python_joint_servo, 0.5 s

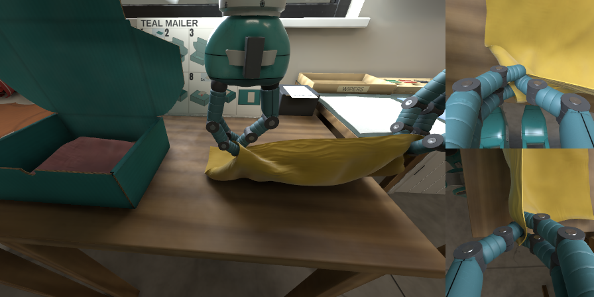R joints 45 112 -48 140 98 -48 60, 300 -308 118, 7 26 -96, 96 -28 -1, 0, tips 0 -4 145, 12 5 147, -12 1 146. L joints 120 22 -100 98 -79 64 -5, 373 -83 102, 0 1 -100, -19 -98 -1, 0, tips 0 3 142, 12 -2 143, -12 -7 146. Torso joints 447. Base. Head -12 38. Camera 190 -18 240, 77 -16 -61, -21 -98 0
right.servo_j([0.786, 1.962, -0.845, 2.436, 1.719, -0.832, 1.042])
right.gripper.move(0.000)
right.move_thumb(0.000, -0.004, 0.145)
right.move_index(0.012, 0.005, 0.147)
right.move_middle(-0.012, 0.001, 0.146)
left.servo_j([2.092, 0.385, -1.740, 1.710, -1.387, 1.116, -0.080])
left.gripper.move(0.000)
left.move_thumb(0.000, 0.003, 0.142)
left.move_index(0.012, -0.002, 0.143)
left.move_middle(-0.012, -0.007, 0.146)
torso.move(0.447)
base.move(0.000, 0.000, 0.000)
head.move(-0.210, 0.662)

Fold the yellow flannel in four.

right.servo_j([0.784, 1.952, -0.843, 2.437, 1.709, -0.843, 1.054])
right.move_thumb(0.000, 0.018, 0.132)
right.move_index(0.012, -0.014, 0.138)
right.move_middle(-0.012, -0.017, 0.137)
left.servo_j([2.090, 0.382, -1.744, 1.715, -1.393, 1.115, -0.080])
left.move_thumb(0.000, -0.011, 0.134)
left.move_index(0.012, 0.008, 0.138)
left.move_middle(-0.012, 0.008, 0.138)
